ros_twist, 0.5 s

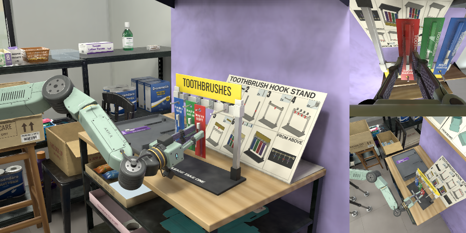R 860 -435 991, 96 22 19, -23 97 0, 22. Base. Camera 304 -1253 1350, 49 82 -29, 86 -51 0

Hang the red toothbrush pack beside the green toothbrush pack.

twist: {linear: {x: 0.036, y: 0.009, z: -0.005}, angular: {x: 0.00, y: 0.00, z: 0.00}}
gripper: {position: 0.020}
cmd_vel: {linear: {x: 0.000, y: 0.000}, angular: {z: 0.000}}
